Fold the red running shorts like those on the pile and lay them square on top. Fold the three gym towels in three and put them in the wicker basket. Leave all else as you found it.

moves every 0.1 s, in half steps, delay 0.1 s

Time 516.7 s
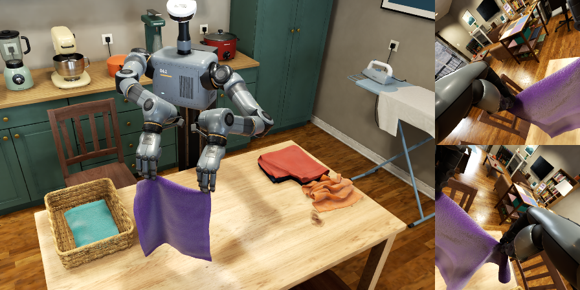C531 R456671493498599487486487402000t516537624i524551625m506551625r487548621e415636603 L497673480497599487524513596000t514460624i523455623m506445628r487452621e551665578

R504508496 L508508501
hold
hold
hold
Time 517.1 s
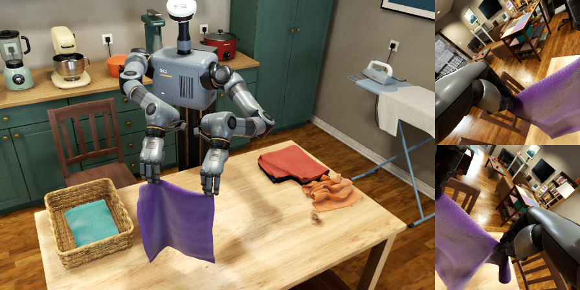C531 R458673492498599486488486402000t516537624i524551625m506551625r487548621e418637603 L499675480497599487522513597000t514460624i523455623m506445628r487452621e552666579

hold
hold
hold
R500500502 L500498502
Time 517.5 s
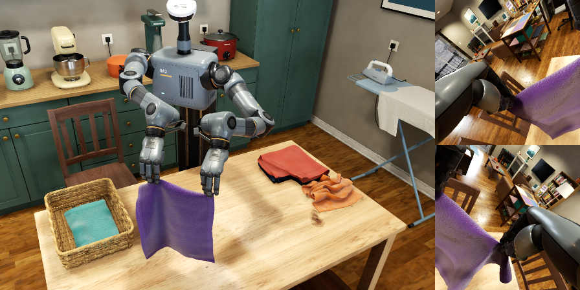C531 R458673492499599486488486402000t516537624i524551625m506551625r487548621e418637603 L499675480497599487523513597000t514460624i523455623m506445628r487452621e552666579

hold
L500500502
hold
hold
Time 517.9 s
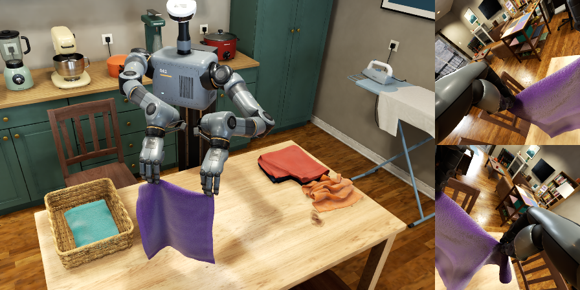C531 R458673493499599486488486402000t516537624i524551625m506551625r487548621e418637603 L499675480497599487523513597000t514460624i523455623m506445628r487452621e552666579

hold
hold
hold
hold
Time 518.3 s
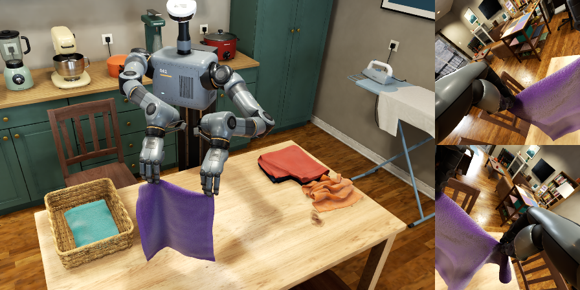C531 R458673493499599486488486402000t516537624i524551625m506551625r487548621e418637603 L499675480497599487523513597000t514460624i523455623m506445628r487452621e552666579

hold
hold
hold
hold
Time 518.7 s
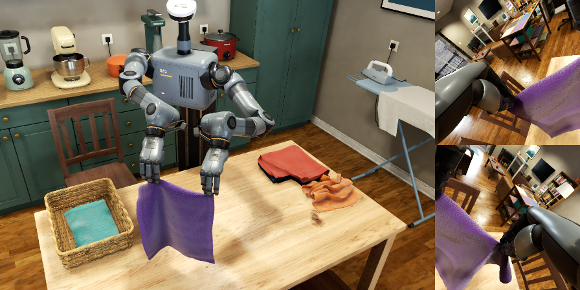C531 R458673493499599486488486402000t516537624i524551625m506551625r487548621e418637603 L499675480497599487523513597000t514460624i523455623m506445628r487452621e552666579

hold
hold
hold
hold
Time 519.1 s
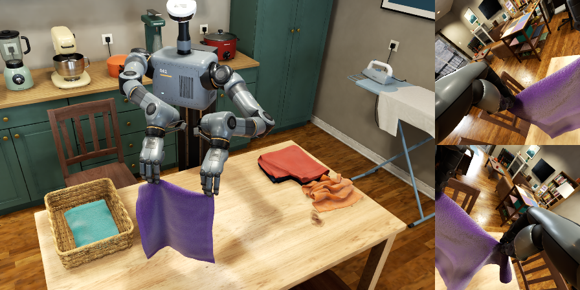C531 R458673493499599486488486402000t516537624i524551625m506551625r487548621e418637603 L499675480497599487523513597000t514460624i523455623m506445628r487452621e552666579

hold
hold
hold
hold
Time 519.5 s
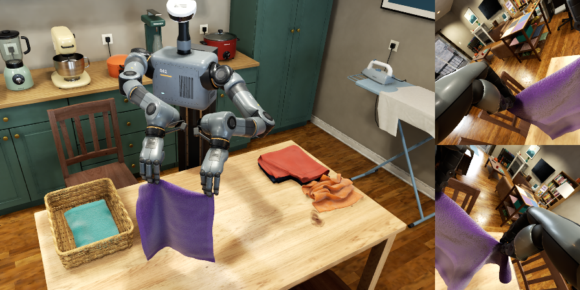C531 R458673493499599486488486402000t516537624i524551625m506551625r487548621e418637603 L499675480497599487523513597000t514460624i523455623m506445628r487452621e552666579

hold
hold
R500508502 L500508502
R500518502 L500518502
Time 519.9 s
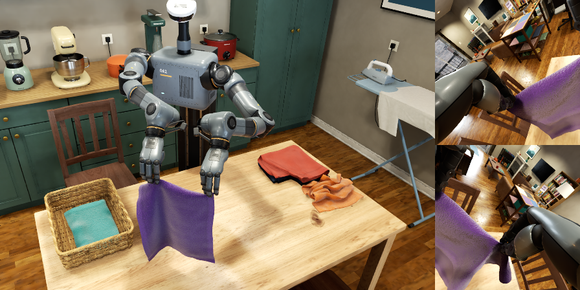C531 R458673493499599486488486402000t516537624i524551625m506551625r487548621e418637603 L499675480497599487523513597000t514460624i523455623m506445628r487452621e552666579

R500530504 L500532504
R501538506 L501540506
R503546512 L503546512
R506550519 L504548518
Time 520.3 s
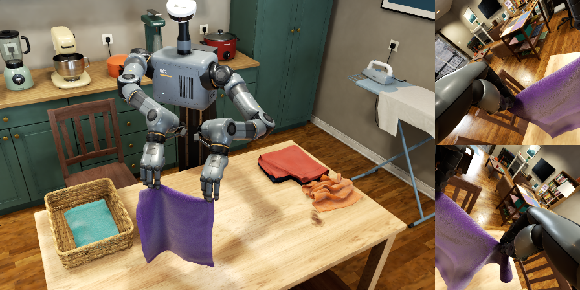C531 R458679493499599486487486402000t516537624i524551625m506551625r487548621e416640603 L500681481497599487523513597000t514460624i523455623m506445628r487452621e553669581

R508544525 L508544527
R509538531502500500500e470512503 L509536533502500500500
R512532543504500498500 L512530541504500500500e531508531
R515528552506500499500 L515528550504500498500
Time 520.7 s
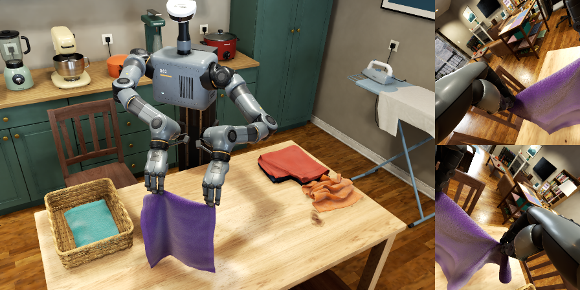C531 R460690499498599487487487402000t516537624i524551625m506551625r487548621e410645604 L501691487497599488523513597000t514460624i523455623m506445628r487452621e557674586

R517526552 L517528554504500498500
R517528552504498500500 L515528552504500498500
R515532550504498500500 L516530548504500498500
R514534545504500498500 L514532545
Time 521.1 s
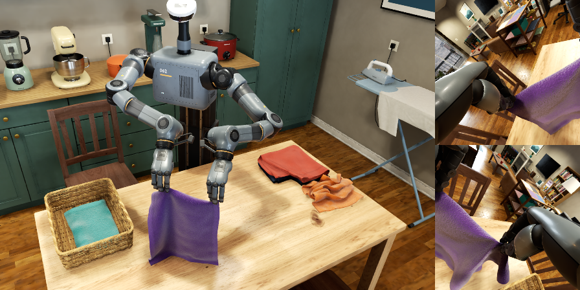C531 R464696511499599490488490401000t516537624i524551625m506551625r487548621e403648605 L505698498498600490523510597000t514460624i523455623m506445628r487452621e564676594

R514534543504500498500 L514534545504500500500
R512536543504500500500 L514536545
R512536545 L514536543
R514536545502500500500e489518505 L512536543502500498500
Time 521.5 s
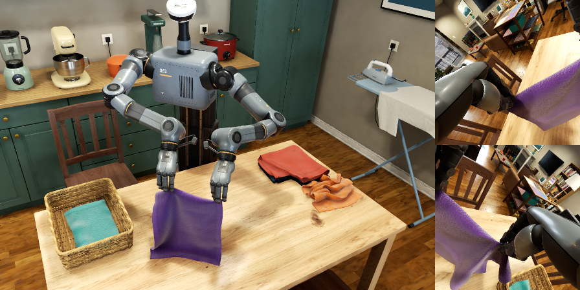C531 R466704520499600492488492401000t516537624i524551625m506551625r487548621e399653606 L508705508498600492523508597000t514460624i523455623m506445628r487452621e569679603

R514538543e489514505 L512536543504500498500
R514538541504500500500 L512538543
R512538543 L512538541
R514536543504500498500 L512536541502500500500
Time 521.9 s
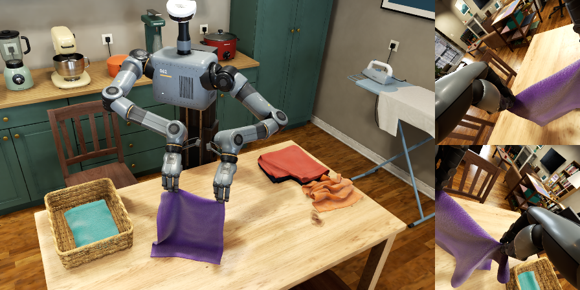C531 R469712530499600494487494401000t516537624i524551625m506551625r487548621e397656608 L511713517499600494523506597000t514460624i523455623m506445628r487452621e573681612

R514536543 L514536543504500498500
R512536543 L514538543
R512538543502500500500 L512538543
R514538543504500500500e499514506 L512538543504500500500
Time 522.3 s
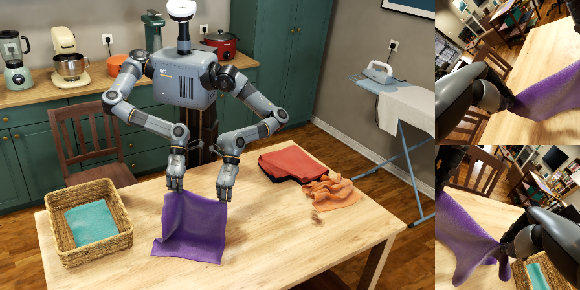C531 R472719539500600495487495401000t516537624i524551625m506551625r487548621e395661610 L514721526499600496523505597000t514460624i523455623m506445628r487452621e576682621

R516538544 L512536543
R512536541504500500500 L514538543504500498500
R512538543 L512538543
R512538541 L512538541502500498500
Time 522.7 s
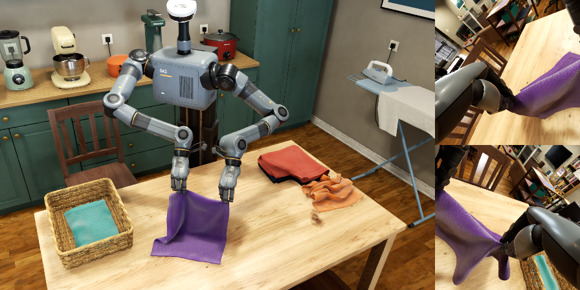C531 R475727548500600498487498401000t516537624i524551625m506551625r487548621e395665611 L516729536499600498523502597000t514460624i523455623m506445628r487452621e578683631

R512540541502498500500 L512540541
R512538541504498498500 L512540541504500500500
R512540541e503518508 L512540539
R512540539e507518507 L512540539
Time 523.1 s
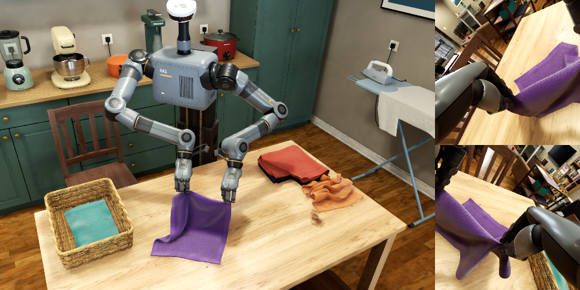C531 R478736557501600500488500401000t516537624i524551625m506551625r487548621e396671613 L519738544500600500523500597000t513460624i523455623m506445628r487452621e578684640

R512542539e509522509 L512542539
R512542539e509524511 L510542539
R510542539e511524511 L510542539
R510544539e511522511 L511544537
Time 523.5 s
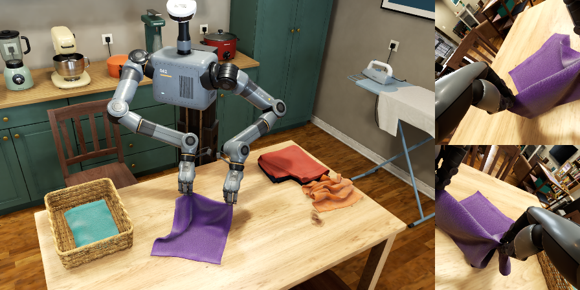C531 R481745566501600500488500401000t516537624i524551625m506551625r487548621e397675615 L522747553500600500523500597000t513460624i523455623m506445628r487452621e578684649

R511546537 L513546537
R511544535 L511546535
R511546535m500488494 L511546535
R511546535 L511546533e491502527
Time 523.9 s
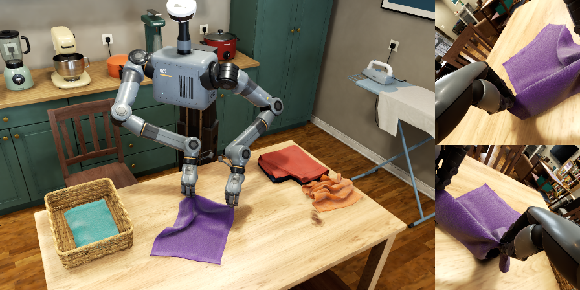C531 R483755574501600500488500401000t516537624i524551625m506551625r487548621e400680618 L524756561500600500523500597000t513460624i523455623m506445628r487452621e575685657

R509548533 L509546533
R509546531e517520512 L509546531
R506542525e515514509 L508542525
R506534521 L506536521
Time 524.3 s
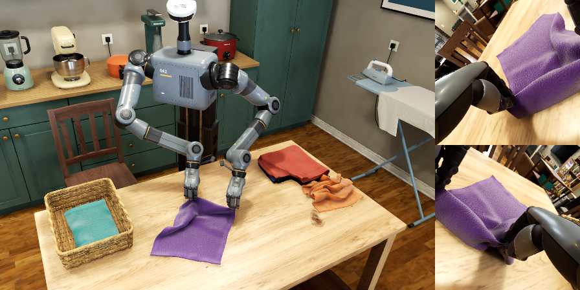C531 R485765580501600500487500401000t515537624i524551625m506551625r487548621e403685621 L526766567499600500523500597000t513460624i523455623m506445628r487452621e573686663

R504526516 L504528516
R503520510 L503520512
R501510506
hold
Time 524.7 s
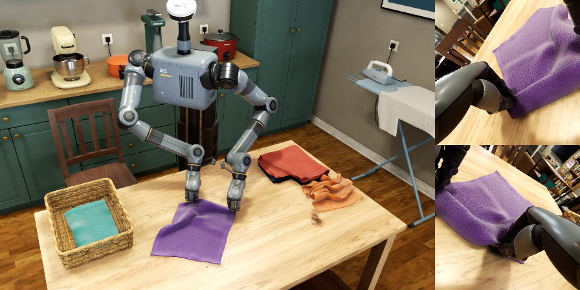C531 R486770583501600500487500401000t515537624i524551625m506551625r487548621e405688623 L527772571500600500523500597000t513460624i523455623m506445628r487452621e570687667

L500500500
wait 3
R500498500t506535483i498479490m500489494 L500498500t508466483i499516492m500517491
R500496500t504523490i499490496m500497497r499507501 L500496498t506479490i500503498m500508494r499493501
R500494500t502499498i501509500m500515500r498518502 L500494500t504503499i501484503m500491497r499483501
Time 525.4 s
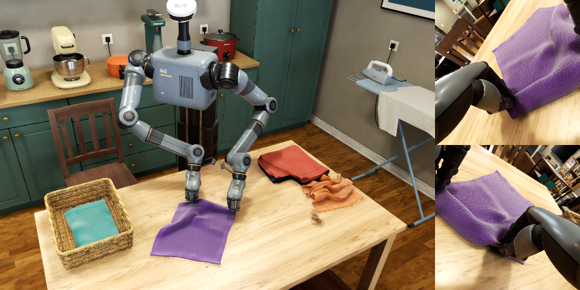C531 R486770583501600500487500401000t516537624i524551625m506551625r487548621e405688623 L527771571499600500523500597000t513460624i523455623m506445628r487452621e570687667

R500494500t501480500i502522500m500527501r497528502 L500494500t503518500i502474502m500480498r497472501
R500496500t502477500i502525499m500523500r498519500 L500496500t502524501i503473501m500483499r498480500
R500496500i502518499m500513499r499509498 L500496500t501521500i502482499m500486499r499491499
R500494500t500493500r500505498 L500494500t500511500m500494499r500496499
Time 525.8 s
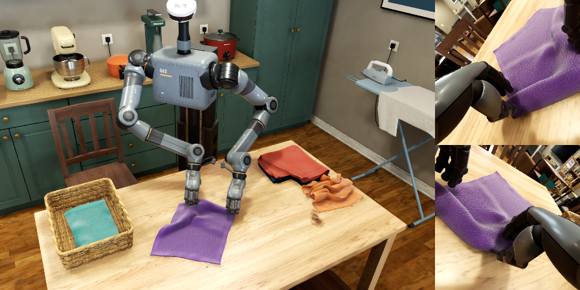C531 R486769583501600500488500401038t517520624i526574625m506576625r485573622e405688623 L527770571499600500523500597033t517477624i526428625m506427625r485426622e570687667

Ri500501500 L500494500t500504500r500497499
R500496500 L500496500i500499500
R498496500 L500496502
Lm500501500
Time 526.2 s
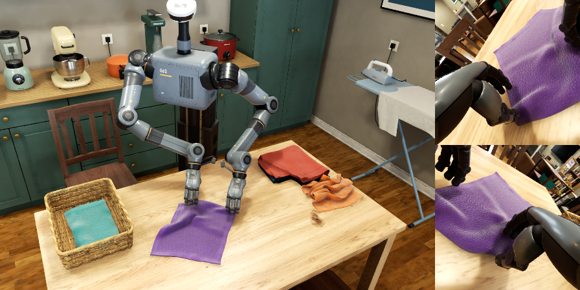C531 R486768583501600500488500401044t517516624i526577625m506577625r485577621e405688623 L527769570499600500522500597044t517484624i526424624m506423625r485423621e571686667

R500498500 L500498500
hold
hold
R500490498 L498490498
R498478496 L498478496
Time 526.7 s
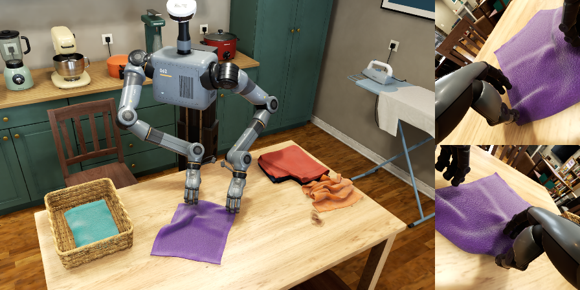C531 R486767583501600500488500401044t517516624i526577625m506577625r485577621e404688623 L527769571499600500522500597044t517484624i526424624m506423625r485423621e571686667

R497466490e491484487 L497466492
R495458486e490480483 L495456487
R494456479e489478485 L494454479
R490460473500502502500 L493460471
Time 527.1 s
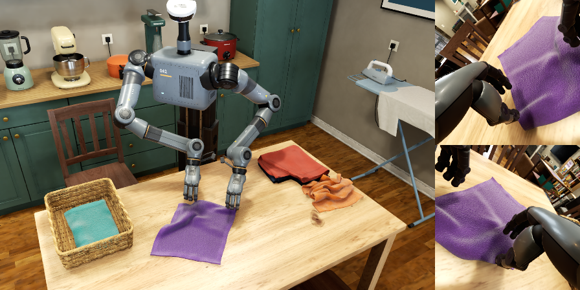C531 R485761581501600500488500401044t517516624i526577625m506577625r485577621e402685621 L527762569499600500523500597044t517484624i526424624m506423625r485423621e574684666

R483468464500504502500 L489470463500502498500
R478478460500504500500 L486478455
R472484451500506500500 L485484446498502500500
R465486445498506500500e485484491 L485486440
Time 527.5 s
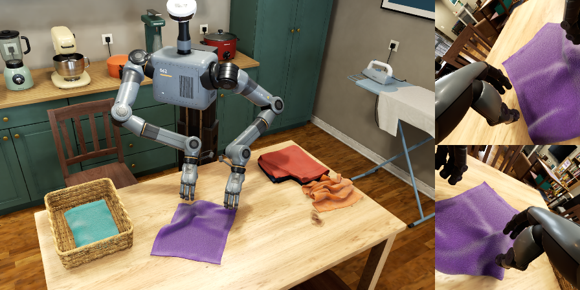C531 R481753573500600500485500401044t517516624i526577625m506577625r485577621e400681619 L524755560500600500523500597044t517484624i526424624m506423625r485423621e576684658

R461488442498506500500e485482491 L484488436500502500500
R459490440498508500500e487484493 L482490434500502500500
R461494440e490486495 L482492434498502502500
R461496442498506500500e492488495 L484494434498502502500
